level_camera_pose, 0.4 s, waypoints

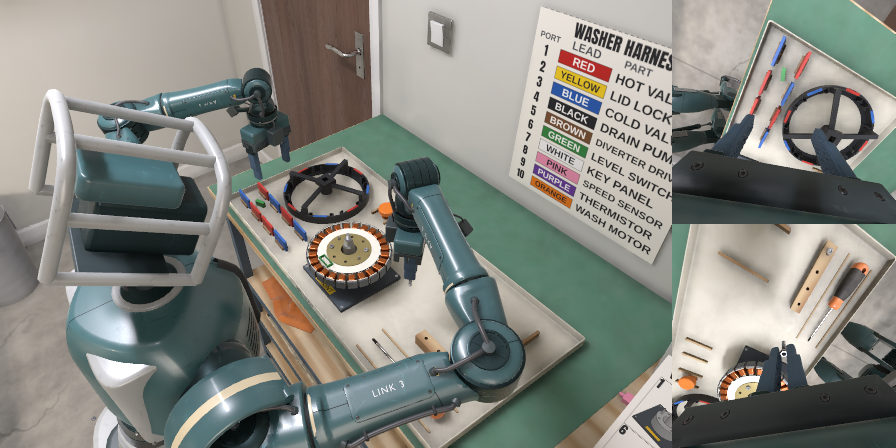R 86 709 646, -1 100 -1, -26 -1 -96, 9. L -208 724 1022, 0 100 -1, 68 1 74, 80. Base. Camera 878, -5 67 74, 100 7 0
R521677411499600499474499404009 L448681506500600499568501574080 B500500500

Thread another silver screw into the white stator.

R509677433499600500553501415000
